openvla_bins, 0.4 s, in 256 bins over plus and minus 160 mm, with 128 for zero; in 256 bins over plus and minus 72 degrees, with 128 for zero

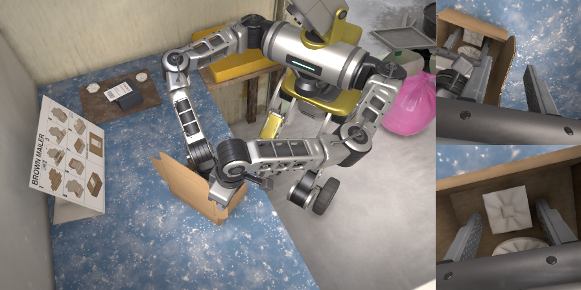R 14 168 1077, 30 72 63, -60 65 -46, 65. L 20 137 855, -5 55 84, -49 71 -50, 40. Base. Camera 975, -5 -61 -79

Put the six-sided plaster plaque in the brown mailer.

120 88 80 129 136 138 151 128 128 128 128 128 128 93 128 128 128
